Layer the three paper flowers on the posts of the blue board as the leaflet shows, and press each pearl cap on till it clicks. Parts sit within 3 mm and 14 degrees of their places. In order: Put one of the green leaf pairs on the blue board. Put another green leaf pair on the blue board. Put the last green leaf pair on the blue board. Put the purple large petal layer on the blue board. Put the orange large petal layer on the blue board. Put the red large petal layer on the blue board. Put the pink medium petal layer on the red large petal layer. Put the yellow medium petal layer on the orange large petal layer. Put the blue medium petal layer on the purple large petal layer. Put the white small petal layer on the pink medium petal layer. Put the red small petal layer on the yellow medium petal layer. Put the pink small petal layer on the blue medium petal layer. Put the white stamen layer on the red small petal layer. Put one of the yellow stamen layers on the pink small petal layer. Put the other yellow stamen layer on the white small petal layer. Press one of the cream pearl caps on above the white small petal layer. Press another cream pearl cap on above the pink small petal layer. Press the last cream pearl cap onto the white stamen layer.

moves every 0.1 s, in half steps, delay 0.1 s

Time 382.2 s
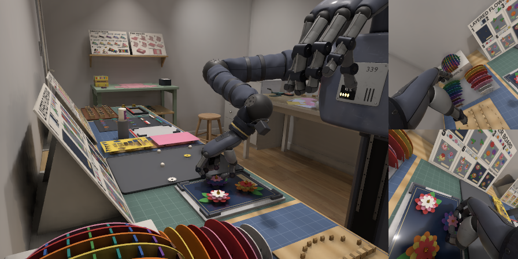C515 R517581415500600500400500493013t518527606i518565608m506544566r490542559l479540554e520515492 L545509343500600500588500548096t515512623i521394624m504394625r487393622l472396602e615519327

Rt500499500i500501500
Rt500498500i500502500
Rt500496500i500504500
Rt499495500i499505500
Ri499505500m500499503r500500502l500500502
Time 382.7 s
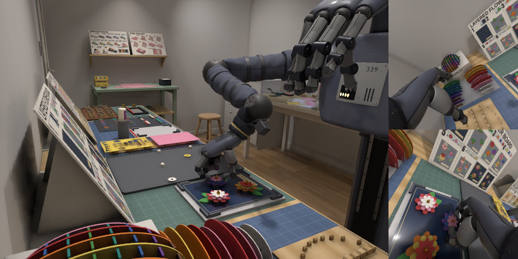C515 R517581415500600500400500493017t518524606i517568608m506544566r490542559l479540554e520515492 L545509343500600500588500548096t515512623i521394624m504394625r487393622l472396602e615519327

Rm500499505r500499504l500499504
Rm500500506r500499505
R500490500m500500505r500499503l501499503
R498480501500498500500r500500502
R486470505r500500502
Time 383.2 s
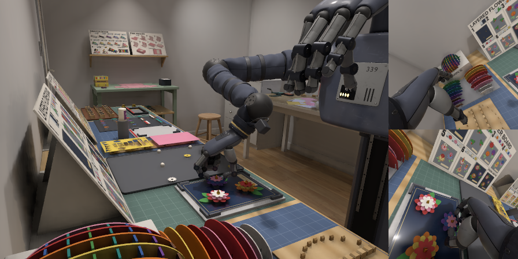C515 R516580415500600500400500493021t517521606i517572608m506544573r490540564l479539558e520515492 L545509343500600500588500548096t515512623i521394624m504394625r487393622l472396602e615519327

R470466511500498500500t500503500i500497500l500500501
R446472519500496500500t500502500i500497499r501500500e498476539
R425484526500494500500t500502500i500498500r500500501e500480548
R413498531500494500500i500498500r500500499e503492546
R413510531500496500500i500499500r499500500e504500542
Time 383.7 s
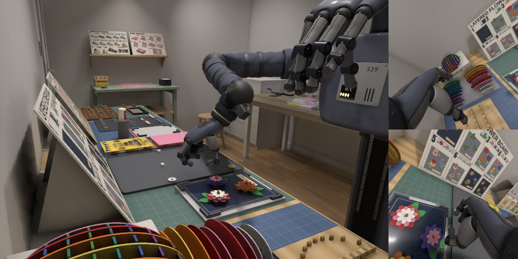C515 R500574420500600500401500488018t517524606i517570608m506543574r490540566l478539560e520509503 L545509343500600500588500548096t515512623i521394624m504394625r487393622l472396602e615519327

R429524527500496500500i500498499r500500499e503508528
R448536518500496500500i500501500r500500501e502514515
R471534509i500501500e502514509
R488526505
R500516502500500502500
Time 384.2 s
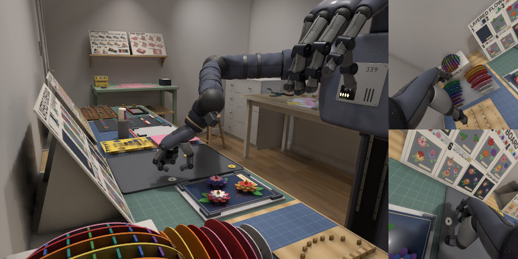C515 R488582424501600501401501486017t517524606i517570607m506543574r490540566l478539560e520512506 L545509343500600500588500548096t515512623i521394624m504394625r487393622l472396602e615519327

hold
hold
R500500500
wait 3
R496504499
R492506500500498500500
